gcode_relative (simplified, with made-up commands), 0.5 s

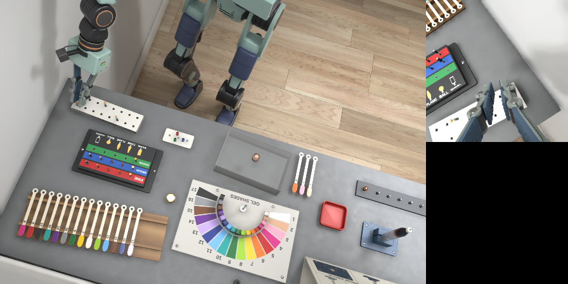R 619 -156 88, 49 -1 -87, -2 -100 0, 13. Base. Camera 942 356 1161, -37 -10 -92, -53 84 11

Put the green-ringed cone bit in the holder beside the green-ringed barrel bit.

G91 G1 X-3.5 Y-18.0 Z-10.9 A0.1 B0.0 C-0.7 S13.0
